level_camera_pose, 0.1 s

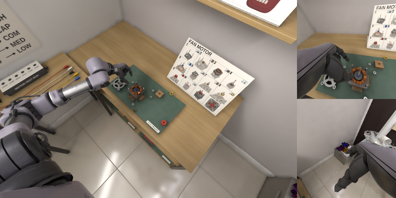R 430 587 -134, 12 94 32, 94 0 -35, 96, tips 15 -12 123, 26 105 124, 5 106 125, -16 106 122, -40 102 103. L -117 661 473, 42 89 -17, -20 -9 -98, 25, tips 15 -18 125, 23 -74 125, 5 -44 74, -11 -40 66, -27 -38 59. Base. Head 43 63. Camera 833, 0 89 45, 100 0 0
R608647216512594532594500465096t500500500i500500500m500500500r500500500l500500500 L471665368542589483480491402025t500500500i500500500m500500500r500500500l500500500 B500500500 E500500

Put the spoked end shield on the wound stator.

R607647217512594532594500465096 L460666375541589478469491405040t500511499i501489500
